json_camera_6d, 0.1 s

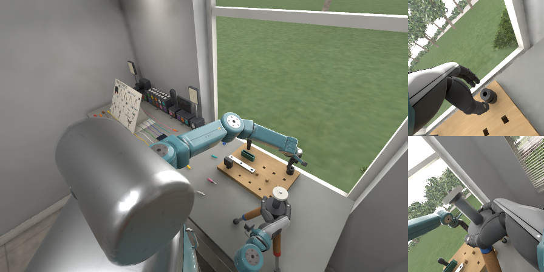R 247 229 680, 9 -58 81, 100 3 -9, 34, tips 16 22 123, 24 74 124, 7 68 124. L 453 146 976, 6 76 64, -71 49 -51, 52, tips 15 -13 124, 24 -80 125, 7 -80 125. Base. Camera 863, -6 -76 -65
{"right": {"position": [0.247, 0.229, 0.680], "rotation": [-0.028, -0.813, -0.581, 0.995, 0.032, -0.093], "gripper": 0.034, "thumb": [0.016, 0.022, 0.123], "index": [0.024, 0.074, 0.124], "middle": [0.007, 0.068, 0.124]}, "left": {"position": [0.453, 0.146, 0.976], "rotation": [0.705, 0.423, -0.569, -0.706, 0.488, -0.513], "gripper": 0.052, "thumb": [0.015, -0.013, 0.124], "index": [0.024, -0.080, 0.125], "middle": [0.007, -0.080, 0.125]}, "base": [0.000, 0.000, 0.000]}

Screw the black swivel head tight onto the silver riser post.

{"right": {"position": [0.248, 0.229, 0.680], "rotation": [-0.036, -0.814, -0.580, 0.995, 0.025, -0.097], "gripper": 0.020, "thumb": [0.015, 0.037, 0.120], "index": [0.023, 0.064, 0.123], "middle": [0.006, 0.062, 0.122]}, "left": {"position": [0.456, 0.151, 0.980], "rotation": [0.705, 0.423, -0.568, -0.706, 0.494, -0.507], "gripper": 0.052, "thumb": [0.015, -0.013, 0.124], "index": [0.024, -0.080, 0.125], "middle": [0.007, -0.081, 0.125]}, "base": [0.000, 0.000, 0.000]}
